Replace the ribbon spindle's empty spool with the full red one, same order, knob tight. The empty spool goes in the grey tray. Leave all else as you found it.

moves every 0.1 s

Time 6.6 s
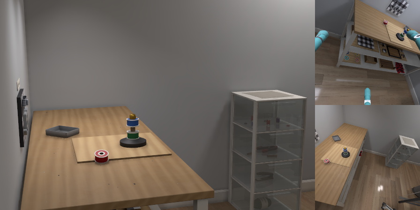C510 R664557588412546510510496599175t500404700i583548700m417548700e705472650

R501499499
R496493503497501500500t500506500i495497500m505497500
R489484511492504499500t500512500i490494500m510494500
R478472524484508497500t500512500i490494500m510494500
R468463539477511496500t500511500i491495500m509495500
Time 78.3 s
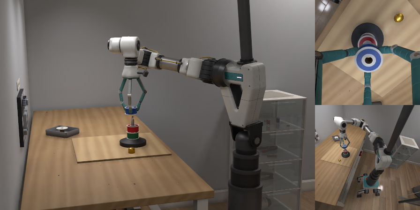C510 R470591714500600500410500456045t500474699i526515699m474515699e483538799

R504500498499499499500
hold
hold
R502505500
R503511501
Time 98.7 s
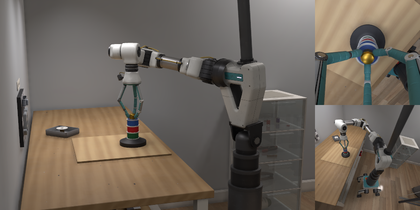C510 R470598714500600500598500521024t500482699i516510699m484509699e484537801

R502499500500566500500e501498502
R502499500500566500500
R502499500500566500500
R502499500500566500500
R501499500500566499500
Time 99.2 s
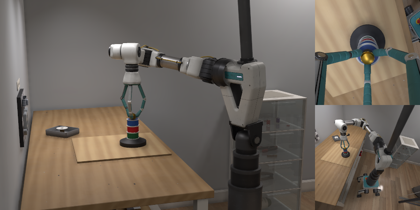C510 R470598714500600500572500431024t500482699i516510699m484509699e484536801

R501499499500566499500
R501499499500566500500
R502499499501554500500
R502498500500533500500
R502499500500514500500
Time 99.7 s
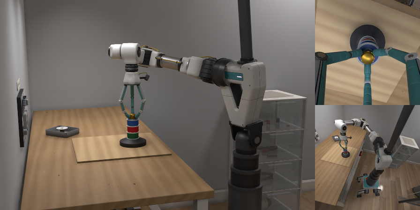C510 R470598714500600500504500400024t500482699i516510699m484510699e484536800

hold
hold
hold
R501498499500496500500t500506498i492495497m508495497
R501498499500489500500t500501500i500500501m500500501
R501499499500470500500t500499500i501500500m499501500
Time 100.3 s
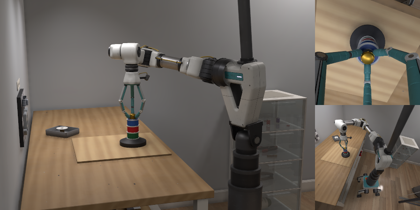C510 R470598714500600500507500400026t500481699i516511699m483509699e484536801

R502499499500451500500t500499500i501500500m499501500
R502499499500437500500t500498499i502501499m499501499
R501498500500432500500t500498500i503501500m498502500
R501498500500431500500t500497500i502501500
R501499500500430501500m498501500
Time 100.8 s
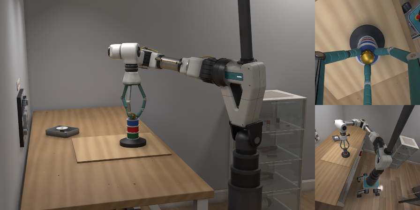C510 R470598714501600500573500432031t500478699i519512699m481511699e483539800

R502499500500430501500i501501500m498501500
R502499500500430500500t500499500i502501500
R502498499500430500500e503489504
R501499499500430500500
R501498499500430500500t500499501i500500501
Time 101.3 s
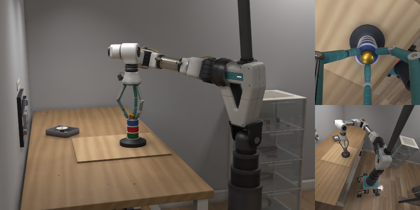C510 R470598714500600500592500538036t500476699i521513699m479513699e484537800

R502499500500430500500i500500501
R501499500500430500500e501503503
R501499499499430500500
R502498499499430500500
R502499499500430500500
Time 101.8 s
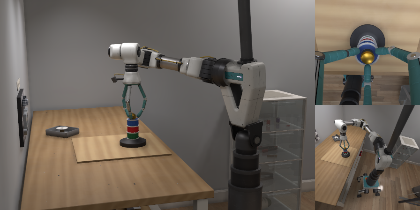C510 R470598714500600500514500599037t500475700i521513700m479513699e483538800

R501499500500430500500e501503503
R501499500500430500500
R501499500500430500500
R502499500500430500500
R502499500500430500500e501503503
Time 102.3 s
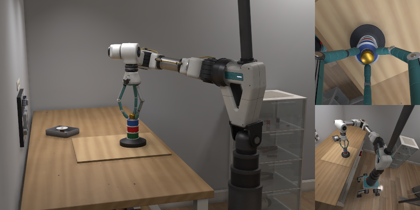C510 R470598714500600500422500562037t500475700i521513700m479513699e483539800

R502498499499434500500
R501498499499453500500
R501498499500475500500
hold
hold
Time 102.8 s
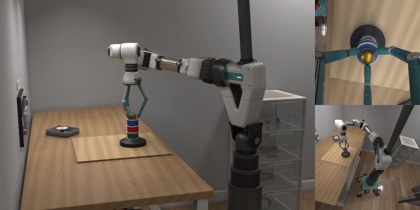C510 R470598714500600500400500504037t500475700i521513700m479513699e483540800

hold
Rt500503500i497498500m502499500
Rt500506500i495497500m504498500
Rt500506500i495497500m504498500
Rt500506500i495497500m504498500
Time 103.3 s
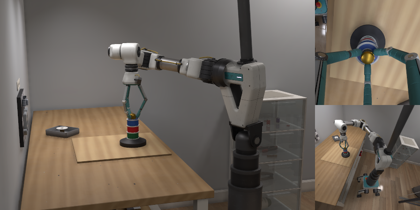C510 R470598714500600500400500504027t500481700i517510700m482511700e483540800

Rt500501499i499499499m504497500
Rt500503499i497498499m501499500
Rt500508497i490494496m507495497
Rt500512496i486491495m512493495
R501499500500504500500t500511497
R501499500500522500500
R501499500500542501500
R501499500500557501500i486494495e502498503
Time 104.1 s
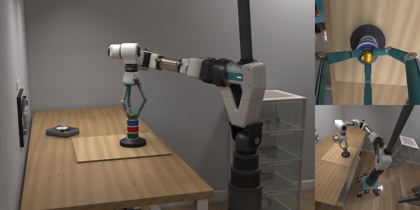C510 R470598714501600500402501518025t500481699i517509699m484511699e483540800

R501499500500563500500
R501498499500565500500m509492497
R501499500500565500500
R502499500500565500500e502496502
R502499500500565500500
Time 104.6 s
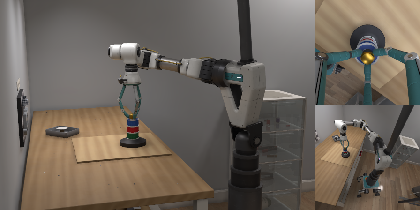C510 R470598714500600500455500589025t500481699i516509699m484510699e483539800

R502498500500565500500
R502499500500565500500
R502499500501565500500
R502499500501565500500e501498502
R502499500501565500500
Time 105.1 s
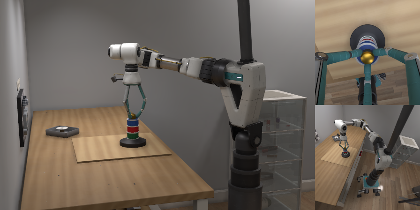C510 R470598714500600500548500588025t500481699i516509699m484510699e483538800

R502499500500566500500t500512496i485493495m512491495
R502499500500566500500t500513496i484493495m513490495
R502499500500565500500t500511497i486494496m511492496e501498503
R502499500501565500500t500513496i484493495m513491495
R502498499501565500500t500511497i486494496m512492496
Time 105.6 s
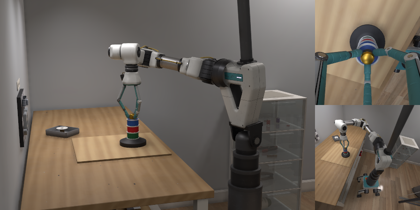C510 R470598714500600500600500510024t500481699i516509699m484510699e484537801

R502499499500565500500t500513497i484493495m513491495e502498503
R502499500500565500500t500514496i483492494m515490494
R502499500500565500500t500510497i487494496m511492496
R502499499500565500500
R501499499500565500500t500511497i486493495m513491495
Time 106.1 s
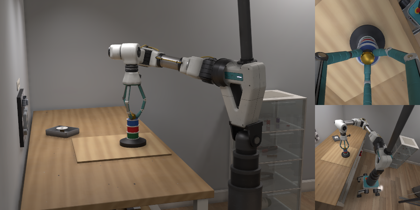C510 R470598714500600500557500418025t500482699i516510699m483510699e484536801

R501499499500562500500t500510497i487494496m511492496e503497503
R501499499500544500500
hold
R501499499500508500500
hold
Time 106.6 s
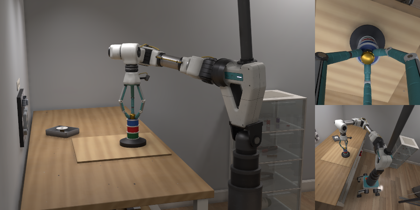C510 R470598714500600500503500400025t500482699i516510699m483510699e484534801

hold
hold
R502499500500496500500t500508498i490495497m508494497
R502499500500489500500t500503499i497498499m503498499
R502499500500471500500t500499500i501500500m499500500
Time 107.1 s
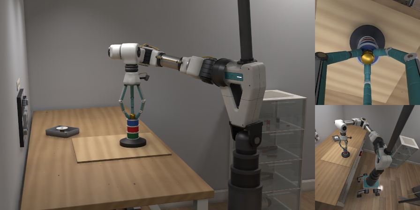C510 R470598714500600500510500400026t500481699i517510700m482510699e484535801

R501499499500453501500t500499500i501501500m499501500
R501499499500440501500t500498500i502501500m499501500e501504502
R501498499500434500500t500498500i502501500m499502500
R502498500500433500500t500496500i503501500m497502500
R502498500500433500500i503501500m498501500e501504503
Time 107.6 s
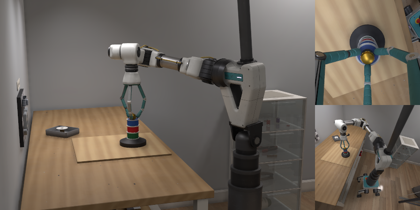C510 R470598714500600500578500437032t500477699i519512700m480512699e484536800

R502499500500433500500
R501499499500433501500t500499500m499500500
R501499499500433500500e500502502
R501499500500433500500
R502498500500433500500
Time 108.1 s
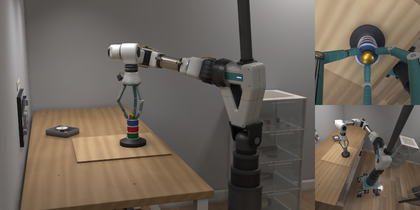C510 R470598714500600500591500540037t500475699i521512700m478512699e484537800

R502499500500433500500
R502499499500433500500e500504501
R501499499500432500500
R501498499499432500500
R502499500499433500500e501503502
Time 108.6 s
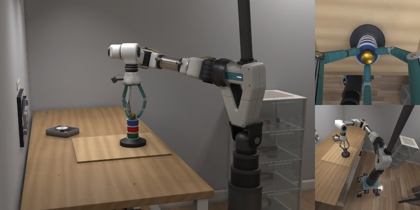C510 R470598714501600500515500599037t500475699i521512700m478512699e483538800

R501499500499433500500
R502499500500433501500
R502498499500433501500
R501499500500433500500e501503503
R501499500500433500500
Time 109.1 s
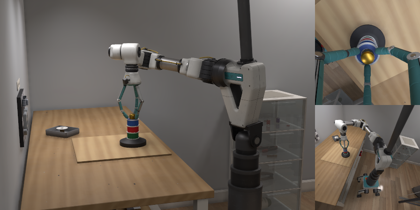C510 R470598714500600500425500566037t500475699i521512700m478512699e483539800

R501499500500433500500
R502499499500433500500
R502498499500436500500e501502503
R501498499500455500500
R501498500500476500500
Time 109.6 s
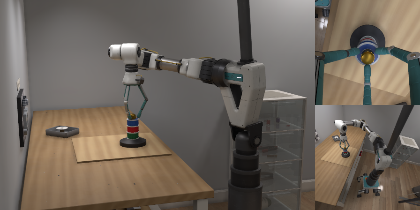C510 R470598714500600500401500486037t500475699i521512700m478512699e483540800

hold
hold
R502499499
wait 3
R502499499
hold
hold
Rt500505500i495497500m504498500
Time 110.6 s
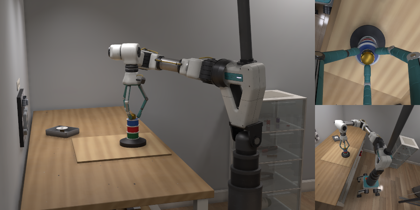C510 R470598714500600500401500483037t500475699i521512700m478512699e483540800

hold
Rt500505500i495497500m504498500
Rt500505500i495497500m504498500
Rt500505500i499499499m500501500
Rt500504498i493496497m506497498
Rt500509496i486492494m513492495
Rt500513495i481489493m518489493
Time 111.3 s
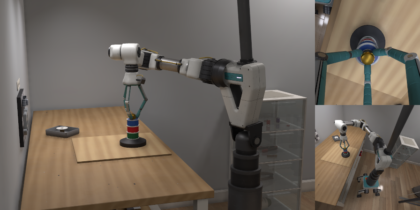C510 R470598714500600500401500483025t500482699i516509699m483510699e483540800

R501498499500512500500
R501498499500533500500m516490494
R501498499500552500500i482491493
R502498500500562500500i482491494e502497502
R502498500500566501500
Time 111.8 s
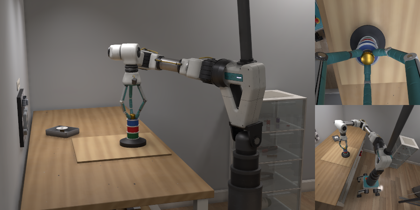C510 R470598713501600500409501541024t500482699i516509699m483510699e483540800

R502498500500567501500
R502499500500567500500
R502499500500566500500
R502499500500566500500e502497503
R502498500500567500500
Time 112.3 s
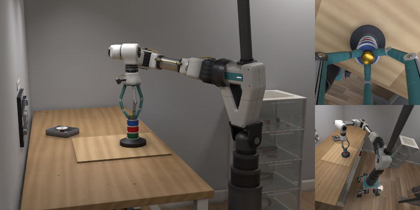C510 R470598714500600500474500597024t500482699i516509699m483510699e483539800

R502498500500567500500
R502499499500567500500
R502499499500567500500
R502499499500567500500e501498502
R502498499500566500500
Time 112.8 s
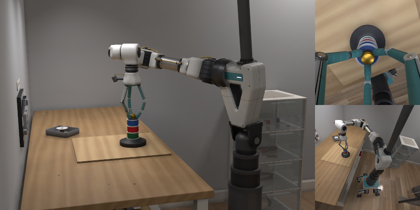C510 R470598714500600500574500567024t500482699i516509699m484510699e483538800

R502498499500566500500
R503498499500566500500i481492493m515489494e502497504
R503499499500567500500
R503499499500567500500
R502499499500567500500
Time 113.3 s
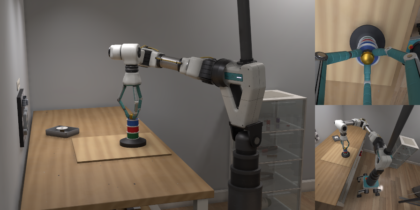C510 R470598714500600500597500476024t500482699i516508699m483509699e484536800

R502498499500555500500
R502498499500534500500
hold
Ri479496493m514487494
hold
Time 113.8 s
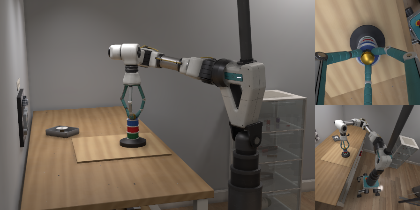C510 R470598714500600500580500440024t500482699i517506699m484511699e484536800

Ri478498493m513487494
Rt500506498i489499497m507493497
Rt500499500i500499500m501500500
R502497499i501500500m500501500
R502495499t500499500i501501500m499501500e503498503
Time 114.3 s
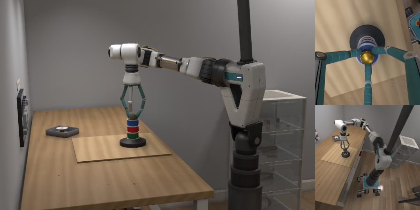C510 R470598714500600500580500440028t500479699i519506699m483512699e484536800

R501489499t500499500i501502500m498501500e502495502
R501478499t500498500i502502500m498501500
R501467496499500501500t500491500i508506500m492504500
R499458491499499502500t500486500i511509500m487506500
R497457482497497506500t500483500i514511500m484508500
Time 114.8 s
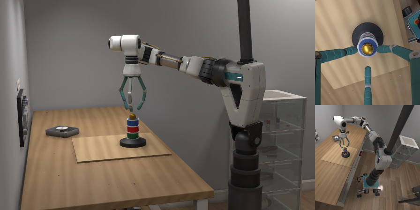C510 R470589712499600499580500440047t500469699i527513700m475516699e484532799

R494463472494495511500t500484500i514510500m484508500
R492471463492494515500i510507500m490505501
R490475458491493517500e497486487
R490477455490493517500m499500500e497486485
R490478455490492517500
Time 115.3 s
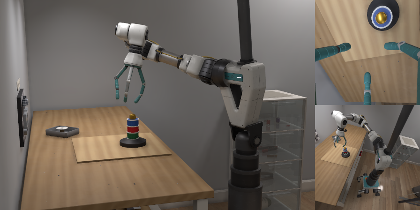C510 R464575694478597486584512448080t500454699i541523700m459523700e482525791

R490479455490492517500
R489479456490492518500
R490480458491493517500
R491482463492494515500
R494487473494496510500
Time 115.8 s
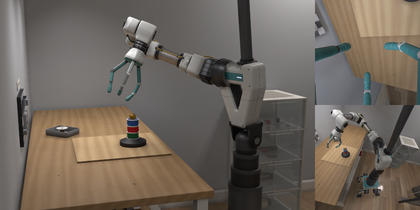C510 R459567677460587472585524454080t500454699i541523700m460523699e480521784

R497492485496497506500
hold
hold
hold
R502499499
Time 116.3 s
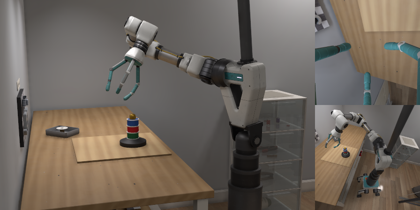C510 R457565673456584467585527455080t500454699i541523700m460523699e480520783

hold
hold
hold
hold
hold
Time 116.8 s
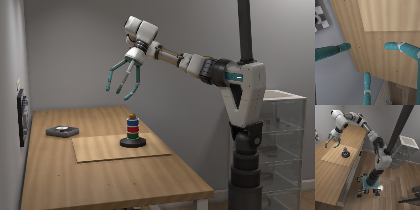C510 R457565673456584467585527455080t500454699i541523700m460523699e480520783

done
